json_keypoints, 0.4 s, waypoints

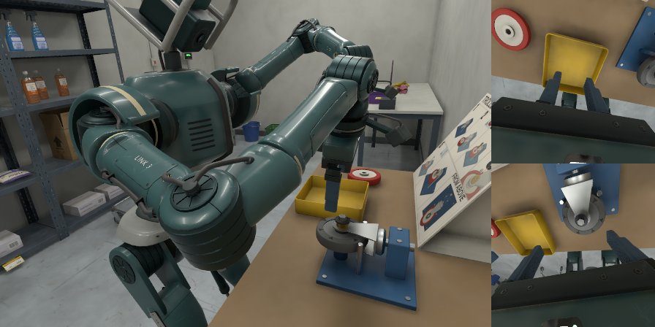R 415 -40 169, -9 23 -97, -1 -97 -23, 110. L 403 187 175, -1 1 -100, 0 -100 -1, 40. Base. Camera 500 -570 419, -44 83 -35, 89 44 -7
{"right": {"points": [426.7, -68.6, 285.1, 416.3, 22.8, 184.2, 414.6, -103.6, 153.8]}, "left": {"points": [404.1, 186.7, 295.2, 403.1, 157.3, 175.0, 403.1, 217.6, 175.4]}, "base": [0.0, 0.0, 0.000]}

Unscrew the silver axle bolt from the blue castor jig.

{"right": {"points": [423.3, -48.5, 286.3, 420.4, 20.9, 168.9, 421.1, -109.0, 164.0]}, "left": {"points": [403.9, 186.6, 294.6, 402.9, 157.3, 174.4, 402.9, 217.6, 174.8]}}
